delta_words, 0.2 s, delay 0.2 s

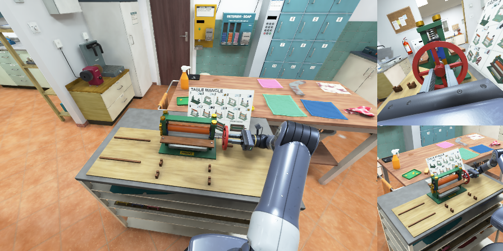R 213 564 539, -99 0 13, 13 0 99, 26. Base. Camera 662, 0 66 75, 100 0 0

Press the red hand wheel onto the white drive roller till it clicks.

R left 18 away 2 tipaway 0 close 10 B500500500
